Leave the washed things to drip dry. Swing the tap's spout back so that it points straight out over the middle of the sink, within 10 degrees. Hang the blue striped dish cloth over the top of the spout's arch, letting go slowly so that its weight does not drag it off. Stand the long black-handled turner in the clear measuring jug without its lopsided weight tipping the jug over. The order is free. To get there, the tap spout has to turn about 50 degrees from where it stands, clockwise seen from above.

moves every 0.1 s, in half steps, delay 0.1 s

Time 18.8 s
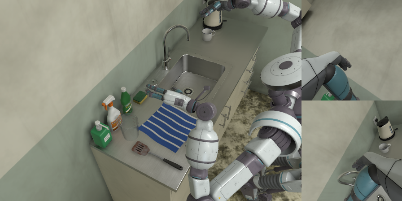C546 R570731657411538477495542590119t521486652i530630654m506630655e726742640 L496731490453530583584543532119t521513652i530370654m506370654e535814378

hold
R509512505502498504500t500503501i500497501m500496500
R519532513502492510500t500507501i500493501m500493500
R536556525501486517500t500510501i500490501m500490500
R549576534504482522500t500511500i500490500m500490500
R554588541506480526500t500510500i500491500m500489500
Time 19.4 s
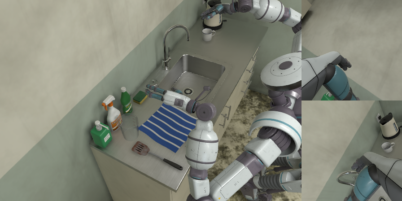C546 R575739659409531471485540590105t522495653i530620655m506621654e731754641 L496731490453530583584543532119t521513652i530370654m506370654e535814378

R551592538507480530500t500510500i500490500m500489500
R541586536512480530500t500510500i500490500m500489500
R529578533516482530500t500511500i500490500m500489500
R514564531519486531500t500511500i500490500m500489500
R503554525522492529500t500511500i500489500m500489500
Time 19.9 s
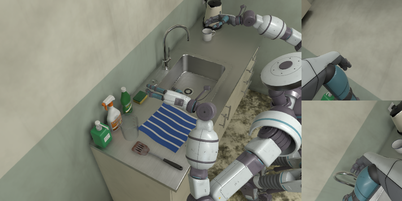C546 R585761669410509457459519589069t521513653i530603655m506602655e746795636 L496731490453530583584543532119t521513652i530370654m506370654e535814378

R490540520525496526500t500508500i500496500m500495500
R477528517527500525500t500502500i500496500m500496500
R471518514525502521500t500502500i500497500
R474510510521502517500t500501500
R476506509519502513500t500508499i500493499m500496499
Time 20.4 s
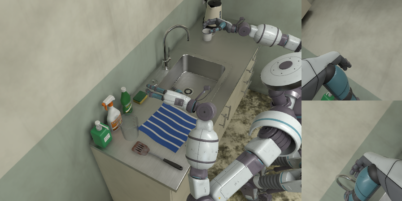C546 R580768673410500457458490590054t521520653i530595655m506595655e745797636 L496731490453530583584543532119t521513652i530370654m506370654e535814378

R476504511518504509500t500501500i500500499m499500500
R476504515519504502500i500501500m500501500
R477504517521504497500e480484514
R476504515520504495500
R477502513515502491500
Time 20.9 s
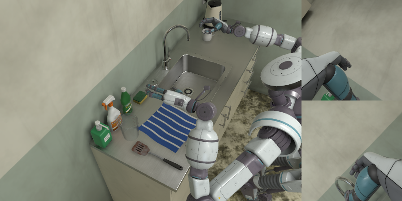C546 R574769676408505460460474588052t521522653i530594655m506595654e740797639 L496731490453530583584543532119t521513652i530370654m506370654e535814378

R485498511511502486500
R493498512508502483500e496442506
R495498513506502480500e494474505
R493500519505504473500e482512508
R493502523506504466500
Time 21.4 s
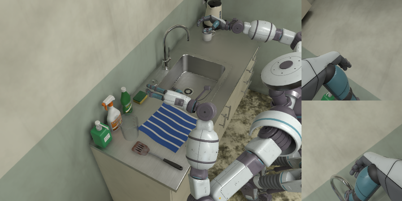C546 R570770679411524462457473586052t521522653i530594655m506595654e736789642 L496731490453530583584543532119t521513652i530370654m506370654e535815378

R493496523505504464500
R493498519505504463500
R492496517506504462500
R491496518506504462500
R488500517506504462500
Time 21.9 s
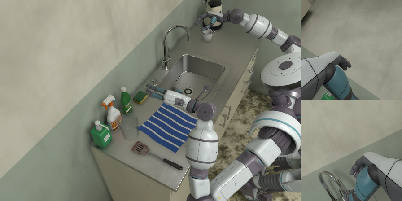C546 R568770685423555467452484586052t521522653i530594655m506595654e721798647 L496731490453530583584543532119t521513652i530370654m506370654e535814378

R488500517506504462500
R488500517506502462500
R486502513505502463500
R474510506504504465500
R463518497505504469500
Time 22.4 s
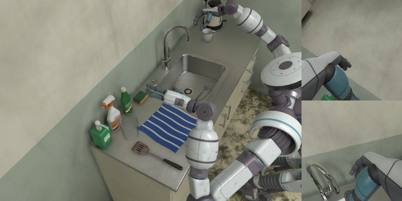C546 R566772689443577471450495587052t521522653i530594655m506595654e704798651 L496731490453530583584543532119t521513652i530370654m506370654e535814378

R454528486505502478500
R449534480503500488500
R450536477
R453536475
R458530476e479510499
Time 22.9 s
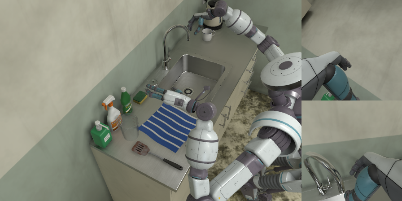C546 R553780684454585474451500587052t521522653i530594655m506595654e686799652 L496731490453530583584543532119t521513652i530370654m506370654e535814378

R467526480
R482514489
R494506496
R500500500
hold
Rt500501500i500498500m500499500
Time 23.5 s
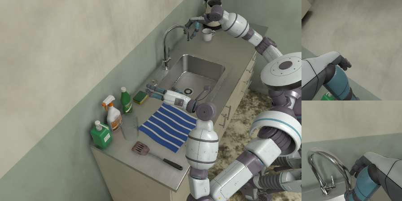C546 R548784681453585474451500587052t521522653i530594655m506595654e683800652 L496731490453530583584543532119t521513652i530370654m506370654e535814378

Rt500505500i500495500m500495500
R500500500i500495500
Rt500505500i500495500m500495500
Rt500504500i500495500m500495500
Rt500504500i500494500m500495500
Rt500504500i500494500m500495500
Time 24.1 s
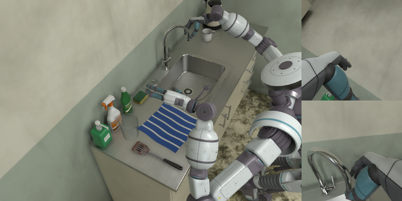C546 R548784681453585474451500587038t522528653i530586655m506587654e683800652 L496731490453530583584543532119t521513652i530370654m506370654e535814378

Rt500504500i500494500m500495500
Rt500504500i500494500m500495500
Rt500504500i500494500m500495500
Rt500505500i500494500m500495500
Rt500501500i500494500m500495500
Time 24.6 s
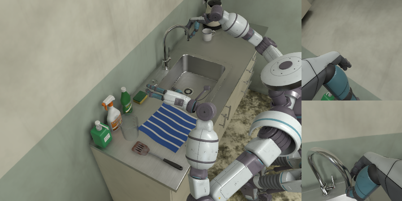C546 R548784681453585474451500587024t522534653i530576655m506579654e683800652 L496731490453530583584543532119t521513652i530370654m506370654e535814378

Rt500499500i500494500m500495500
Ri500499499m500495500
Ri500500499m500495500
Rm500495500
Rm500495500
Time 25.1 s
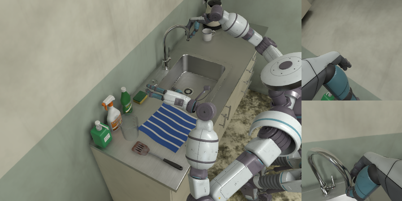C546 R548784681453585474451500587020t522533654i530574655m506572654e683800652 L496731490453530583584543532119t521513652i530370654m506370654e535814378

Rm500495500
Rt500503500m500498500
Rt500509498i500496499m500500499
Rt501514497i500493498m500499498
Rt501511498m500499499
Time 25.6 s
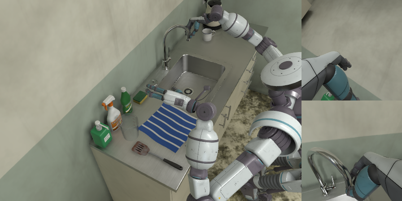C546 R548784681453585474451500587016t521534653i530574655m506567654e683800652 L496731490453530583584543532119t521513652i530370654m506370654e535814378

Rt501510498i500492498m500498500
R502500486500506500500
R506500471500514500500t501511497i499490497m500498499
R509500454500518500500t501512497i499489496m500498499
R509500443500522500500t502514497i499488496
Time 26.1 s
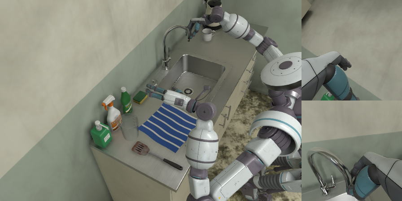C546 R550784676451584478458500591012t521537653i529574655m506565653e685801652 L496731490453530583584543532119t521513652i530370654m506370654e535814378

R507500439500524500500t502516496i500487496m500497499
R503500439499524498500t502518495i500486495
R495500438499522498500
R493500437499522498500i500485495
R488500437500522500500
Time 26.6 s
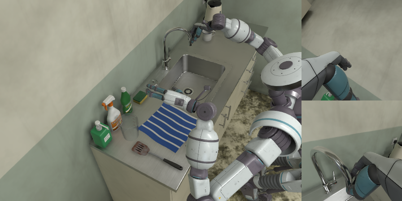C546 R551784663448585488477500597011t521537653i530573655m506564653e684801652 L496731490453530583584543532119t521513652i530370654m506370654e535814378

R484500437500524500500e453500498
R478500439500524500500e441496497
R475500441500522500500
R471500443500522500500
R468500446500522500500e430486491
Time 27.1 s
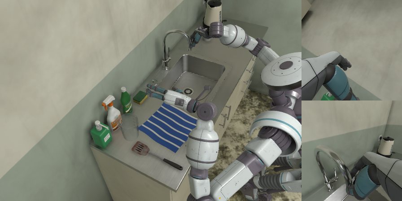C546 R549784648447585500499500600011t521537653i530573655m506563652e672801651 L496731490453530583584543532119t521513652i530370654m506370654e535814378

R468500455500518500500t502519495m500501501e445476495
R474500468500514500500i499488496m500499500e462476498
R482500484
hold
hold
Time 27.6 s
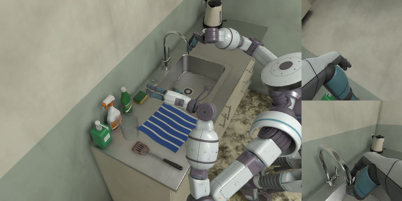C546 R545784639448585506512500599011t522536654i529572655m506562652e659797650 L496731490453530583584543532119t521513652i530370654m506370654e535814378

hold
R495502503t501516496i500490497e505494502
R496500502t500506499i500496499e511486504
Rt500499500i500501500m500501500e513482505
R501500502e516480506
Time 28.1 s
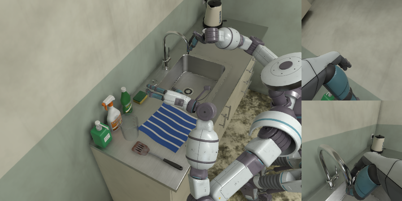C546 R545784639448585506512500599013t521534654i530573655m506562652e661795651 L496731490453530583584543532119t521513652i530370654m506370654e535814378

R520498500i500501500m500502500e530474508
R540494495t500500499i500501500e552468513
R560490483501496502500t500498500i500503500m500504501e572454513
R568494466500492500500t500496500i500506500m500512502e580446511
R545504441499482498500t500494500i500509500m500515502e558456506
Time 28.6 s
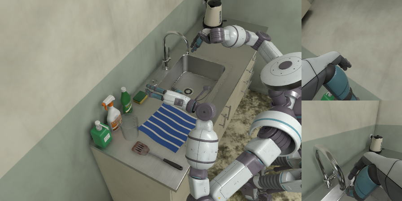C546 R554783637447585506510499599017t521533654i530576655m506566652e671788653 L496731490453530583584543532119t521513652i530370654m506370654e535814378

R512518422498474496500t500492500i500510500m500515501e521482501
R480526410500468496500t500491500i500511500m500516501
R464532409500468496500t500490500i500511500m500516501
R460532410500468496500t500489500i500511500m500514501
R461528408499466498500t500489500i500511500m500512500e458510495
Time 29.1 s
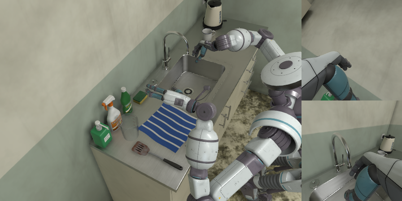C546 R553790613450586493483498599055t521519654i530594655m505594655e671785653 L496731490453530583584543532119t521513652i530370654m506370654e535814378

R463528407499466498500t500489500i500511500m500511500
R462528410499468498500t500489500i500511500m500511500
R460528409501468497500t500489500i500511500m500511500
R460530409501466497500t500489500i500511500m500511500e446514488
R461528408499466498500t500489500i500510500m500511500e450512488
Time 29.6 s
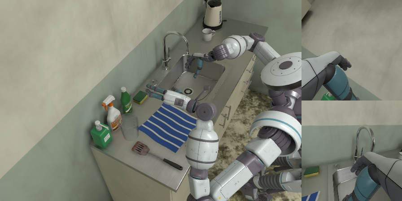C546 R543797587457588479454498589090t521501654i530612655m505611655e657789651 L496731490453530583584543532119t521513652i530370654m506370654e535814378

R462528409499468498500t500494499e447512485
R460530410501468497500t500498499i500503499
R460532410503470496500t500502500
R459538411506472493500
R458544414508474489500e420506466
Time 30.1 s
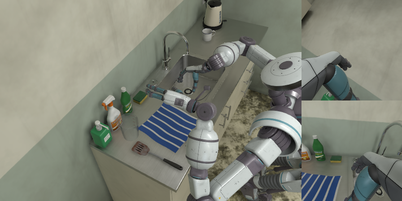C546 R533806563468590471431499572101t521497653i530618654m505618655e640793645 L496731490453530583584543532119t521513652i530370654m506370654e535814378

R459552422515480484500
R462554434521486479500
R467556449525492477500
R472554463526498479500e420482451
R478550471526500481500
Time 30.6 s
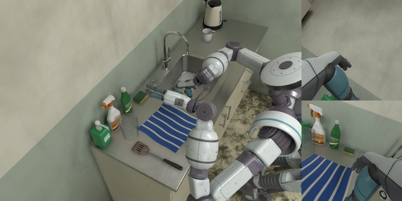C546 R525821547488598486423500564101t521497654i530618654m505618655e616791632 L496731490453530583584543532119t521513652i530370654m506370654e535814378

R480542476523500483500
R484532481517500485500e453480465
R490524487513500490500e466472474
R495510494e482478486
hold
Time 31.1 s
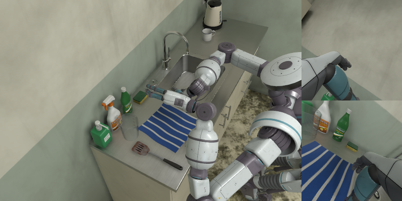C546 R522829544499600501423499564101t521497654i530618654m505618655e605786624 L496731490453530583584543532119t521513652i530370654m506370654e535814378

hold
hold
R499516494
R498534490500498500500
R499548489
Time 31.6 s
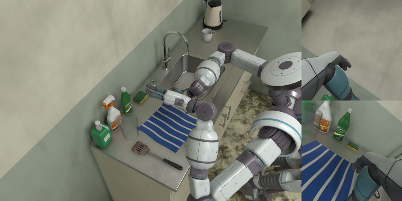C546 R522832542499600501423499563101t521497654i530618654m505618655e605788624 L496731490453530583584543532119t521513652i530370654m506370654e535814378

R498550492
R500544496e502522499
R500534500e502512499
R500526500
R500522500
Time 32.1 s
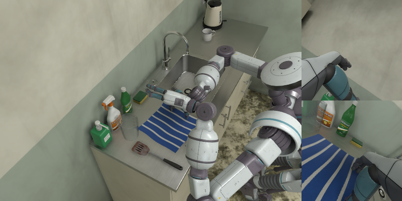C546 R522842541499600501423499563101t521497654i530618654m505618655e605793623 L496731490453530583584543532119t521513652i530370654m506370654e535814378

R502516499
Rm501500500
hold
Rt501501499
R500514500i500497500m500498500
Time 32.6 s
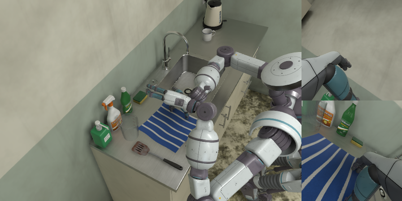C546 R522842541499600501423499563101t521497653i530618654m506619654e605793623 L496731490453530583584543532119t521513652i530370654m506370654e535814378

R500512500t500504500i500494500m500494500
R500510500t500508501i500494501m500494501
Rt500509501i500493500m500494501
Ri500494500m500494501
R500510500
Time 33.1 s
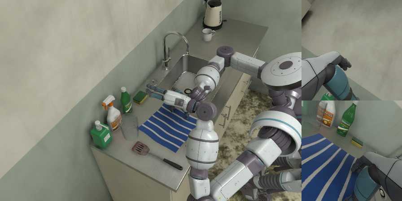C546 R522842541499600501423499563091t521501653i530609654m506614654e605793623 L496731490453530583584543532119t521513652i530370654m506370654e535814378

Rt501506500i500495500m500495500
Rt501506500i500494500m500495500
Rt501507500m500495500
Rt501507500i500495500m500495500
Rt501507500i500495500m500495500
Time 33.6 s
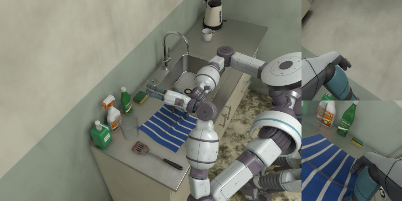C546 R522842541499600501422499563080t521505653i530602654m506608654e605793623 L496731490453530583584543532119t521513652i530370654m506370654e535814378

Rt501508501i500495500m500495501
Rt501508501i500495500m500495501
Ri500495500m500495500
Ri500495500m500495500
Ri500495500m500495500
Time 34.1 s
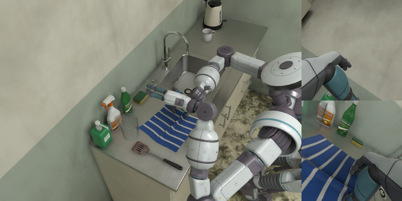C546 R522842541499600500422499563069t521509653i529595654m506601654e605793623 L496731490453530583584543532119t521513652i530370654m506370654e535814378

Ri500495500m500496500
Rt500505500i500495500m500495500
Rt500506500i500495500m500496500
Ri500495500m500496500
Rt501507500i500495500m500496500
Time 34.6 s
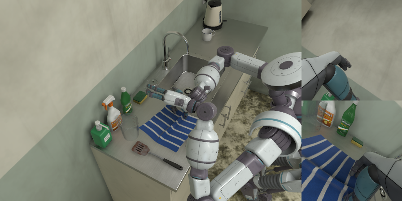C546 R522842541499600500423499563060t521511653i529589655m506595654e605793623 L496731490453530583584543532119t521513652i530370654m506370654e535814378

Ri500495500m500496500
Rt501507500i500495500m500496500
Rt501507500i500495500m500496500
Rt501507500i501495500m500496501
Rt500507500i501495500m500496501
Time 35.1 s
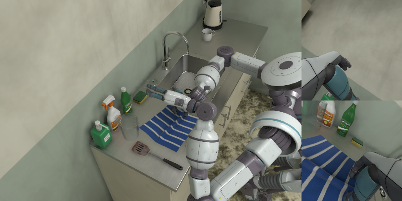C546 R522842541499600500423499563049t521516653i530583655m506588654e605793623 L496731490453530583584543532119t521513652i530370654m506370654e535814378

Rt500507500i500495500m500495500
Rt500507500i500495500m500495500
Rt501507500i500495500m500495500
Rt501507500i500495500m500495500
Rt501508500i500495500m500495500
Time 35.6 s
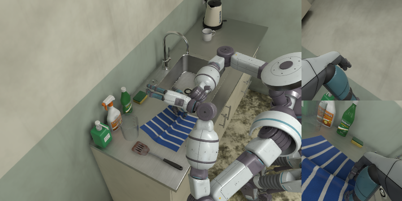C546 R522842541499600500423499563038t521520653i530576655m506581654e605793623 L496731490453530583584543532119t521513652i530370654m506370654e535814378

Rt501508500i500494500m500495500
Rt500508500i500494500m500495500
Rt500509500i500494500m500495500
Rt500509500i500494500m500495500
Rt501510500i500494500m500495500
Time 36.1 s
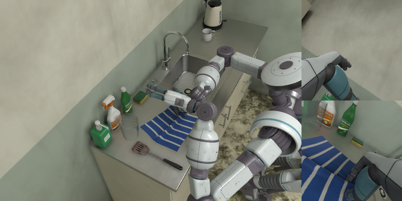C546 R522842541499600500422500563024t521526654i530567655m506573655e605793623 L496731490453530583584543532119t521513652i530370654m506370654e535814378

Rt501511499i500494499m500495500
Rt501512499i500495499m500495500
Rt501512499m500495500
Rt501511499m500495500
Rt501510499m500494500
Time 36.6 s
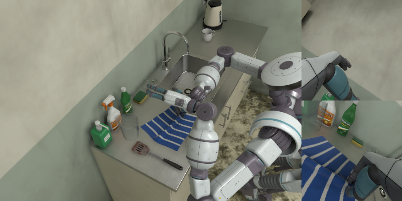C546 R522842541500600499422500563009t521534654i530561654m506565655e605793623 L496731490453530583584543532119t521513652i530370654m506370654e535814378

Rt500510499
Rt500510499
Rt500510499
Rt501510499
Rt501510499
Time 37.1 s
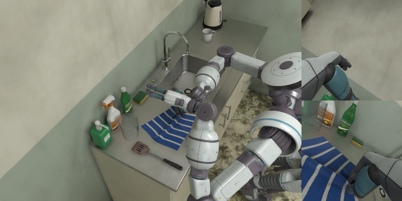C546 R522842541500600500422500563002t521539654i530562655m506561655e605793623 L496731490453530583584543532119t521513652i530370654m506370654e535814378

Rt501512497i500494498m500497498
Rt503524492i499485494m501493496
Rt504534486i498478490m501490494
Rt505535486i498479490m501489494
hold
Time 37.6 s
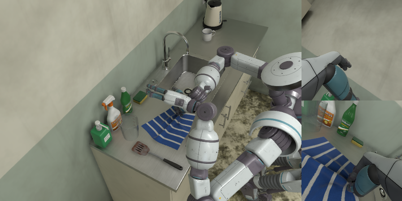C546 R522842541499600500422500563000t521543654i530561654m505560654e605793623 L496731490453530583584543532119t521513652i530370654m506370654e535814378

hold
Rm502491495
Ri499478490
R498494505
R498472505
R498446505501500502500e500468504
R499430507499498503500e503460507
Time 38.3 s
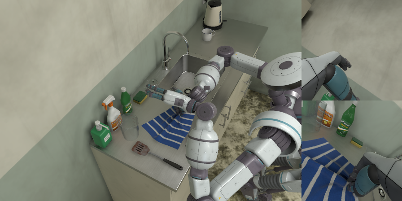C546 R521838542499600500422499563000t521544654i529561654m506559654e605790623 L495731490453530583584543532119t521513652i530370654m506370654e535814378

R500420513495498504500e514460516
R499414522492498506500e524464522
R496410535488498508500e537466531
R494406545486496509500
R496402548485496509500
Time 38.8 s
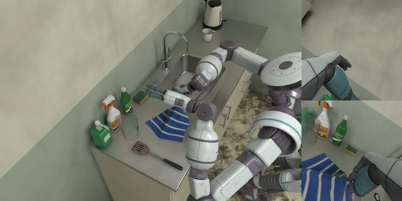C546 R521816547494600494421499562000t521544654i529561654m506559654e612781630 L496731490453530583584543532119t521513652i530370654m506370654e535814377

R496402548483496510500e550478536
R494402549484496512500e548476533
R495402551485496511500e547480531
R494404554485496511500e542482524
R493406556485496511500e541480523
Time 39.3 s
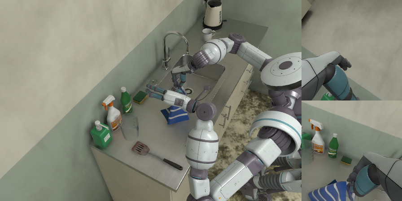C546 R519790560485597479419500559000t521544654i529561654m506559654e624775638 L496731490453530583584543532119t521513652i530370654m506370654e535814378

R493412561485496509500
R493414565486496509500
R490416569487496510500
R490420573489498510500
R490426578490498507500e527482511
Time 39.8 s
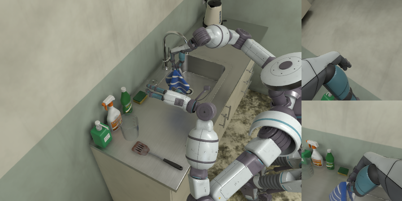C546 R516768574479592468417500556000t521544654i529561654m506559654e631772641 L496731490453530583584543532119t521513652i530370654m506370654e535814378

R489428580490498507500
R489432585492498506500
R488438587494498505500
R487442590494500505500
R485446591494500505500
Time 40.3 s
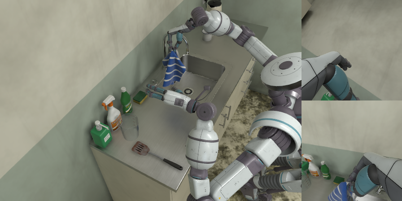C546 R513747598475588459416501554000t521544654i529561654m506559654e636767643 L496731490453530583584543532119t521513652i530370654m506370654e535814378

R486448593495500504500
R486450593495500504500e496476497
R486452588495500504500e495472494
R488454583497500504500e491474491
R491468566499500503500e489482492
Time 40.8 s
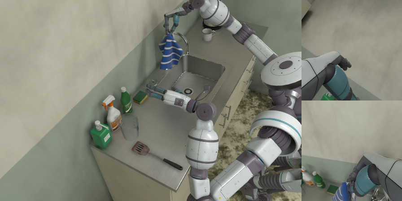C546 R508733622472584454415501553000t521544654i529561654m506559654e635761642 L496731490453530583584543532119t521513652i530370654m506370654e535814377

R492476545499500503500e495486494
R495484522
hold
hold
hold
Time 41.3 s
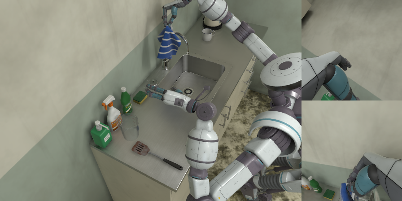C546 R507729630471584453415500553000t521544654i529561654m506559654e634759641 L496731490453530583584543532119t521513652i530370654m506370654e534814378

hold
hold
hold
hold
hold
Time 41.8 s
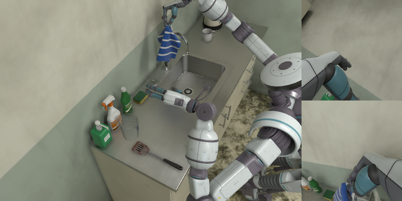C546 R507729630471584454415500553000t521544654i529561654m506559654e634759641 L496731490453530583584543532119t521513652i530370654m506370654e534814378

hold
hold
hold
hold
hold
